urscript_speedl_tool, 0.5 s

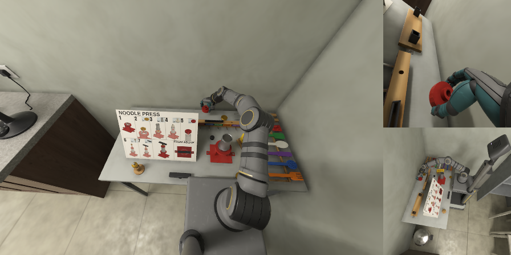R 99 648 634, 0 100 0, -69 0 73, 52, tips 13 5 105, 18 69 105, 3 69 105. Base. Head 3 54. Camera 737, 0 81 59, 100 0 0

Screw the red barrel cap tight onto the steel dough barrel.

speedl(in_tool([-0.005, -0.041, -0.029, 0.00, 0.00, -0.14]), a=5)
rq_move(138)
set_thumb([0.000, 0.000, 0.000])
set_index([0.000, 0.000, 0.000])
set_middle([0.000, 0.000, 0.000])
set_base([0.000, 0.000, 0.000])
set_head([0.00, 0.00])
